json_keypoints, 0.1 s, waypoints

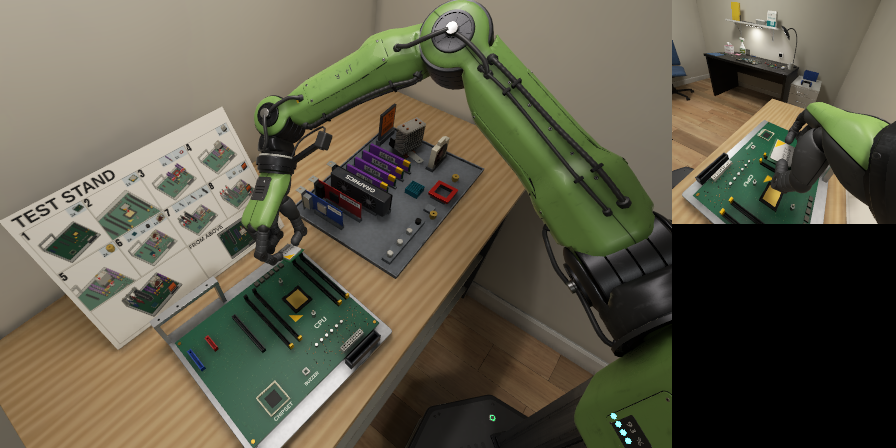R 454 -373 185, -23 37 -90, 71 69 11, 16, tips 16 25 107, 18 67 107, 6 45 63, -10 43 56. Base. Camera 440 10 730, -11 -62 -78, -98 18 0
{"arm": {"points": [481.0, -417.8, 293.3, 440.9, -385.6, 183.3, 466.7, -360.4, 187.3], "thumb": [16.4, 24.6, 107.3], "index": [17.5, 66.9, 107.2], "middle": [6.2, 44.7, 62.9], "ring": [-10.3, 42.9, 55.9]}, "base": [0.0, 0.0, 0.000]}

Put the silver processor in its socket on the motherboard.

{"arm": {"points": [475.3, -412.0, 233.5, 446.7, -379.5, 121.1, 462.3, -365.6, 123.1], "thumb": [17.3, 27.9, 105.3], "index": [18.3, 61.9, 105.1], "middle": [6.3, 44.8, 62.9], "ring": [-10.2, 42.1, 56.5]}, "base": [0.2, 0.0, 0.000]}
